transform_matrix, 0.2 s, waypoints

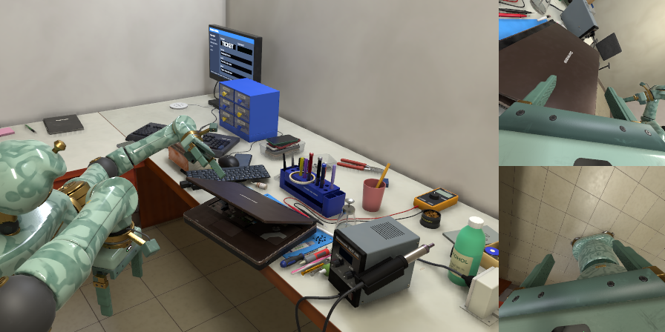R 408 52 138, 0 0 -100, 0 -100 0, 110. L 405 598 160, 73 -61 -31, -30 -69 66, 92. Camera 838 -582 766, -24 87 -43, 96 27 2
right matrix: 1.000 0.000 -0.001 0.408 0.000 -1.000 0.000 0.052 -0.001 0.000 -1.000 0.138; gripper: 0.110
left matrix: 0.617 -0.297 0.729 0.405 0.386 -0.693 -0.609 0.598 0.686 0.657 -0.313 0.160; gripper: 0.092

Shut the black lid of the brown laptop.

left matrix: 0.670 -0.398 0.627 0.455 0.178 -0.733 -0.656 0.568 0.721 0.551 -0.421 0.156; gripper: 0.030
